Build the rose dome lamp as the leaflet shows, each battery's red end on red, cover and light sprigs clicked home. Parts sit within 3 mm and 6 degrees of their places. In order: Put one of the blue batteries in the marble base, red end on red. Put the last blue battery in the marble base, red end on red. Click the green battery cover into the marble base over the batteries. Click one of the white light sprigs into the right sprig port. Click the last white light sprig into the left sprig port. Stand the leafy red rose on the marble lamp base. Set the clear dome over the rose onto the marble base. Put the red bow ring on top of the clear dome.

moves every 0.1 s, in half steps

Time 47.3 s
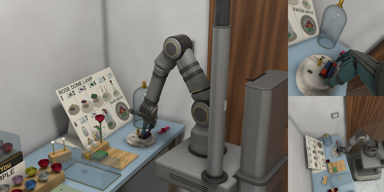C520 R497700674471594518550499587040t513503604i513575605m505537562e529587621

R475488457
R475502457
R482512468
R490518483
R495522493
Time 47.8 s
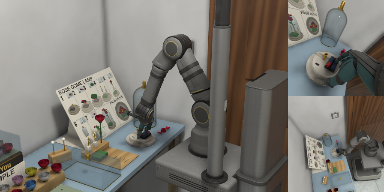C520 R493699667471594518550499587041t513503604i513576605m505537562e528587618

R496524498
R498524500
Ri500497501
hold
R498518504i500496501
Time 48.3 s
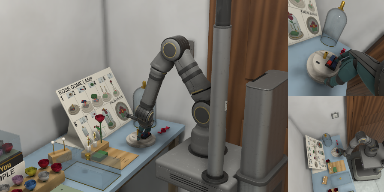C520 R493701666472594521550496586041t513503604i513577605m505537562e526588619

Ri499495501
hold
Ri499495501
Ri499494501
hold
R498520504
R498524504i499494500
hold
Ri499493500
R496524504
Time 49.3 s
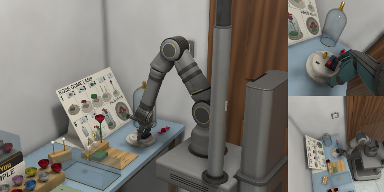C520 R493701667472594522550495586040t513504604i513576605m505537562e525589619

Ri499493501
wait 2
R496504502
R492484499t500497500i499495501
R469462486t500492500i498501502
R443446467494498501500t500487499i499509500
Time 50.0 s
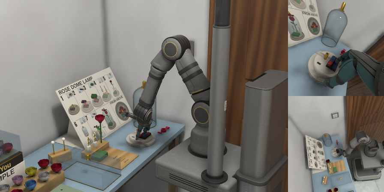C520 R491698666472594519550497587045t513499605i511576607m505537562e527588618

R414446446496496498500t500489499i500513498
R393462431497496494500t500493499i501510498
R382480424494496495500
R376492421i501503499
R376502419496498504500
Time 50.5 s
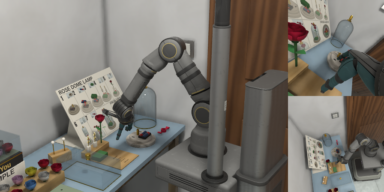C520 R470692652473595517548498588061t513490603i512588604m505537562e523588614

R376510419497498508500
R382522424499498508500
R391532429
R420542447
R448544466
